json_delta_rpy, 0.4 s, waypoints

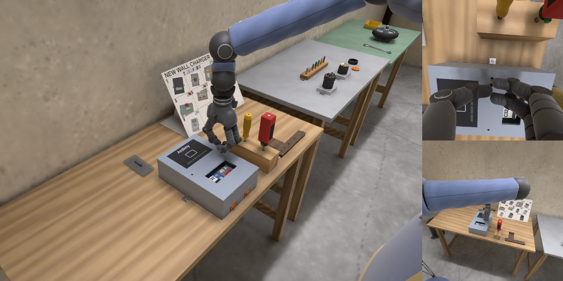R 704 -472 127, -1 0 -100, -100 1 1, 0, tips 0 -12 159, 15 8 160, -15 6 159. Base. Camera 202 212 790, 50 -63 -60, -77 -63 2

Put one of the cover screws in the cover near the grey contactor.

{"arm": {"position": {"x": -0.7, "y": 0.9, "z": -8.9}, "thumb": {"thumb_x": 0.0, "thumb_y": 1.1, "thumb_z": -1.3}, "index": {"index_x": 0.0, "index_y": -2.3, "index_z": -1.2}, "middle": {"middle_x": 0.0, "middle_y": -0.1, "middle_z": 0.1}}}
